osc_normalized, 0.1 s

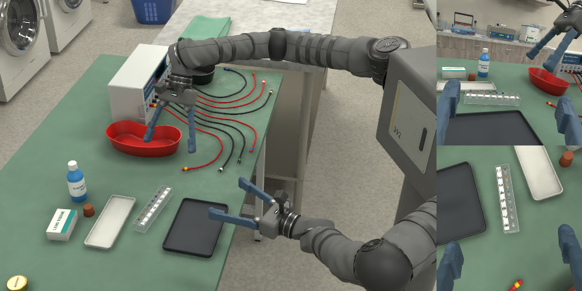R 642 -320 153, 30 40 -86, 80 -60 0, 124. L 538 -72 139, 67 -74 0, -74 -67 0, 124. Camera 819 1003 1130, -19 -78 -60, -97 24 -2

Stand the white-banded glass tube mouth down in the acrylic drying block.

done
